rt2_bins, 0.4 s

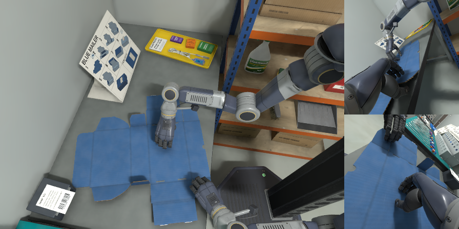R 539 -177 818, -1 -5 -100, 21 98 -5, 26, tips 15 26 124, 21 68 125, 4 67 125, -12 68 122, -28 70 109. L 412 38 830, 18 -39 -91, -38 82 -42, 36, tips 15 -21 125, 21 -72 125, 4 -72 125, -12 -73 122, -28 -74 109. Base. Camera 549 269 1760, -2 -52 -85, -100 3 1

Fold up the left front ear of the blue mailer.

0 128 128 128 128 128 128 163 128 128 128 128 128 129 128 128 128 128 128 128 128 128 128 131 93 160 129 128 128 159 128 128 128 128 128 128 128 128 128 128 128 128 128 128 128 128 128 128
